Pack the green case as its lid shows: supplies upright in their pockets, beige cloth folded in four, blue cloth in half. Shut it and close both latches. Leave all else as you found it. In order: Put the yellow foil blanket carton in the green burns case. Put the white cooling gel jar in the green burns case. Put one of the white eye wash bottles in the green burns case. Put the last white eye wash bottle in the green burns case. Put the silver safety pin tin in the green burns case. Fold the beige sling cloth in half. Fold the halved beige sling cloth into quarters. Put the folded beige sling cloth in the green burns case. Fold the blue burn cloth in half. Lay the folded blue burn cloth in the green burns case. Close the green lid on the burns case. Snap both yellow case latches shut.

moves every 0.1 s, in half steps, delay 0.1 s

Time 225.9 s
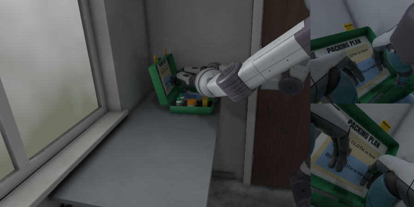C521 R538615639448579532432439541056t521520653i530596654m506597655e677601548 L530613615468575558555564447057t521481653i529403655m506404655e569565457

hold
R501498498 L501500498
L499500498
hold
R500500500
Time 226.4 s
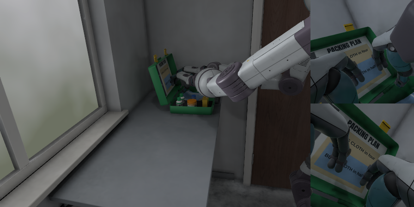C521 R538615639448579532432439541056t521520653i530596654m506597655e677601548 L530613614468575558555564447057t521481653i529403655m506404655e569565456

hold
hold
R510486495t500504500i500497500m500496500 L512486487t500503500i500497500m500497500
R520472489t500505500i500493500m500493500 L527472471t500506500i500494500m500493500
R530454482t500505500i500495500m500495500e522506488 L541456452498498499500t500509500i500491500m500490500
R536442477497498497500t500504500i500496500m500495500e522504490 L549448439t500511500i500490500m500489500
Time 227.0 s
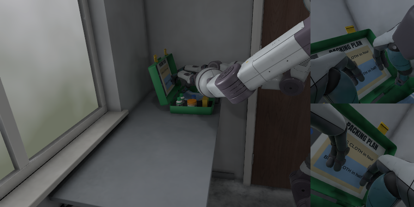C521 R540612638448579532432439541050t521523653i530593654m506593655e679602547 L532610611468575558555564447062t521483653i529401655m506401655e567566452

R530434477491498487500t500503500i500496500m500495500e507498506 L546452428492494500500t500511500i500489500m500489500
R520434481488498478500t500503500m500496500e488488526 L538462421486490498500t500511500i500490500m500490500e465490442
R512438481484496470500t500504500e475480543 L532474420480488498500e468488451
R506438481480496467500t500502500i500499500 L526478418480488498500e475488457
R500432477480496467500t500508499i500495499m500497499 L527482414482486499500e480496455
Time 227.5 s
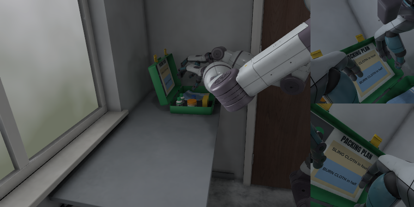C521 R547598632456586526426449544039t521527653i529587654m506586655e679600550 L542599593465579551559560446092t521498653i529386655m506385655e558565436

R495426474482494468500t500501500i501500500m499500500 L527480408485486502500e485502452
R486420471484494470500i500501500m500501500 L529482402490486505500e492510443
R476412468485494473500 L529482400497488510500e496514434
R467410463488492476500 L530486398503488511500e503520426
R459410461490490478500 L529490396507490512500e508522423
